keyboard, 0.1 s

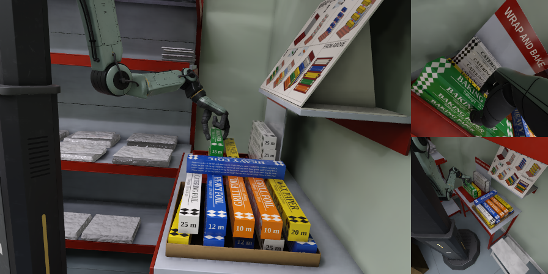R 65 288 1152, 7 98 -21, 100 -7 0, 27, tips 19 25 149, 19 89 150, 8 54 76, -14 51 68. Base. Camera 1210, 2 25 97, 100 -7 0

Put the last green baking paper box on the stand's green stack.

> r9 z7 thumb 0 -3 0 index 0 1 0 middle 0 0 5 ring 0 -2 5
